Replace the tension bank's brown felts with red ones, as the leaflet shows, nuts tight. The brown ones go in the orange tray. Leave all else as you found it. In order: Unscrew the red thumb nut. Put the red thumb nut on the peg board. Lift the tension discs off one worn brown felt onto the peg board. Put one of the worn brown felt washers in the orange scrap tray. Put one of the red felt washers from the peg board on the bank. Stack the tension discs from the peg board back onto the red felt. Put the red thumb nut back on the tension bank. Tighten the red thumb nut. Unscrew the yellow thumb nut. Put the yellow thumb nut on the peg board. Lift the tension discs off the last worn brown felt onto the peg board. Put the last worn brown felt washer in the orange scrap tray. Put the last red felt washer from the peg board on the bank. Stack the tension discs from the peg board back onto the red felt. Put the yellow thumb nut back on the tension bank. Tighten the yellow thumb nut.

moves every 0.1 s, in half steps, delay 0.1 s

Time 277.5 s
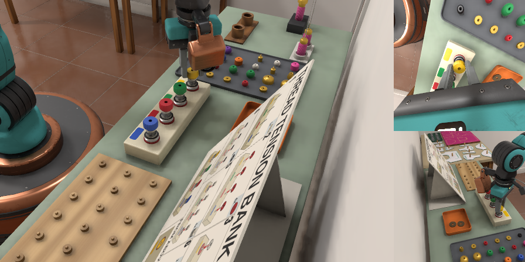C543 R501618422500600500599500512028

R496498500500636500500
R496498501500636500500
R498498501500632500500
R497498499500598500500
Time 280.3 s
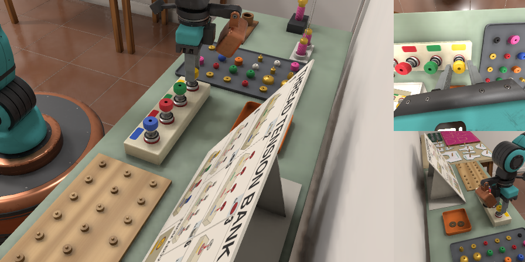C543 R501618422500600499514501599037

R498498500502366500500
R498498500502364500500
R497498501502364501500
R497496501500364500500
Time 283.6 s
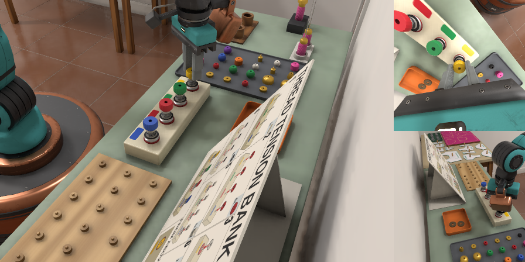C543 R501618422500600500459500591028

R497498501500630500500
R496498499500630500500
R496498500500630500500
R496498501500630500500
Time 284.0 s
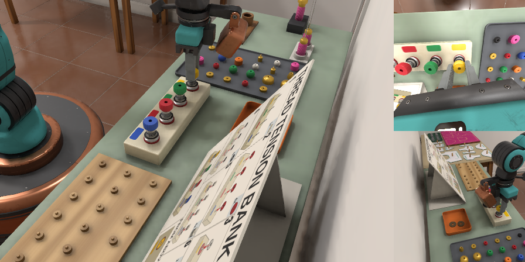C543 R501618422500600500533500594028

R496498502500630500500
R497498500500630500500
R497498500500630500500
R497498501500630500500
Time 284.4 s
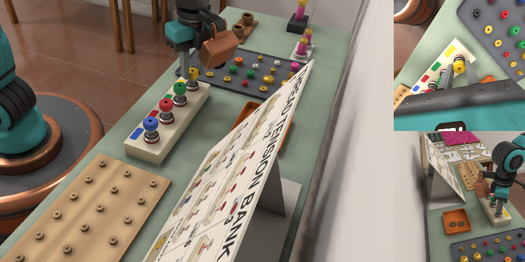C543 R501618422500600500589500545028

R497498501500614500500
R498498502500594500500
R498498500500576500500
R498498500500570500500
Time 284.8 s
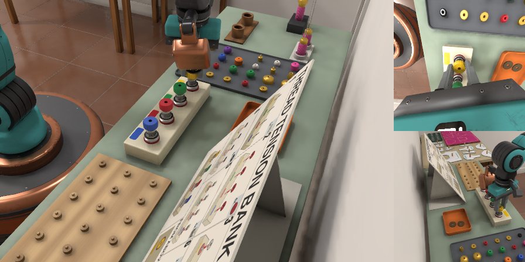C543 R501618422500600500598500482028

R498498500500568500500
R498498501500568500500
R498498501500558500500
R497498499500544500500
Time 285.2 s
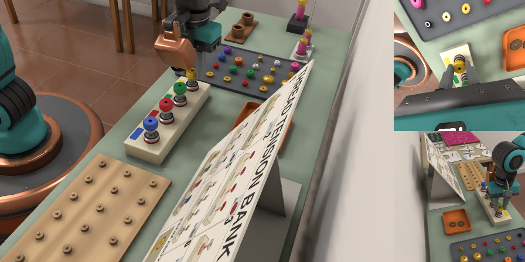C543 R501618422500600500584500445028

R497498500500530500500
R497498500500490500500
hold
hold
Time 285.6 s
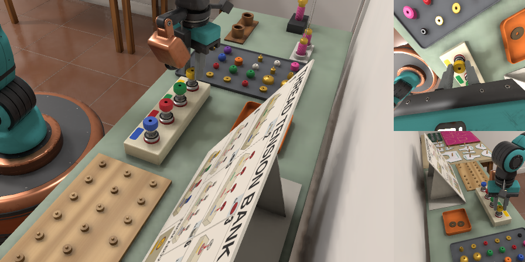C543 R501618422500600500577500437028

hold
hold
R498498501500498500515
R498494501500498500512
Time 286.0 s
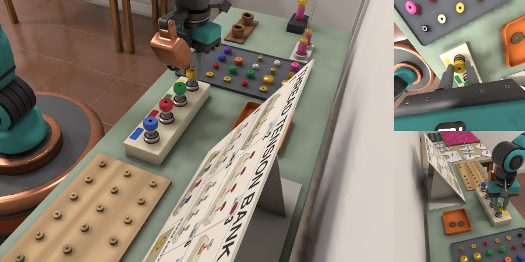C543 R501618422500600500580500440028

R498484501
R497466500
R496440501
R493416500502500499540
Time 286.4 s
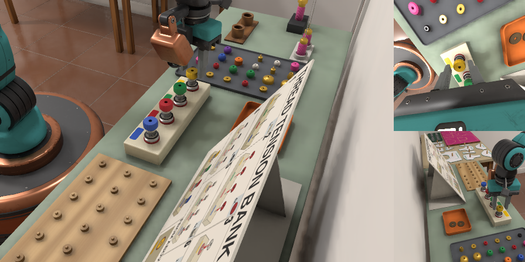C543 R501614422500600500580500441040

R485406503502500499540
R475406506500500500540
R459414512500500500540
R445418516500500500530
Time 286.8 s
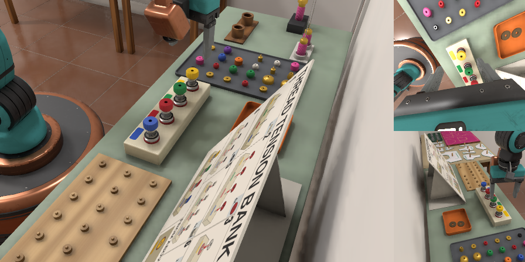C543 R497598423500600500580500441100

R435428520
R434436519
R446450518
R460462512
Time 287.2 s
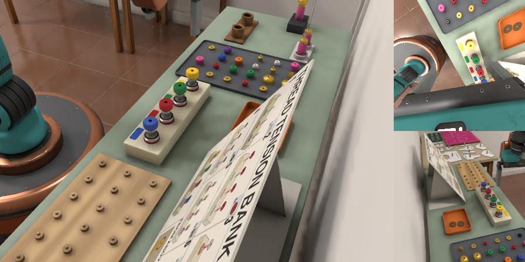C543 R488588426500600500580500441110

R473478507
R484486505
hold
hold
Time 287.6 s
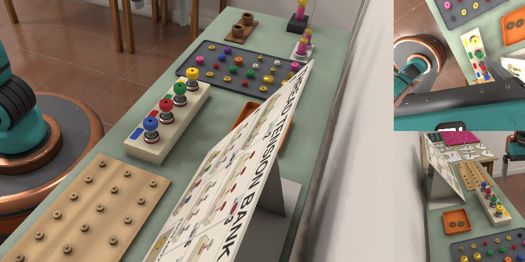C543 R484584427500600500580500441110

hold
hold
hold
hold
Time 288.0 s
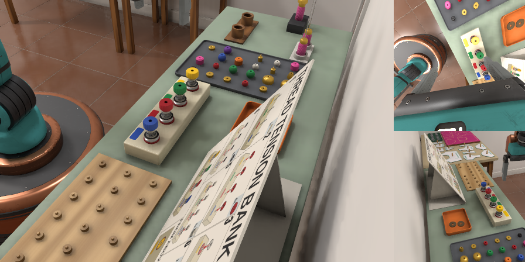C543 R484584427500600500580500441110

hold
hold
hold
hold
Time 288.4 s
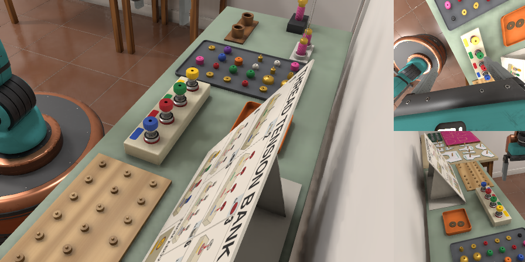C543 R484584427500600500580500441110

done
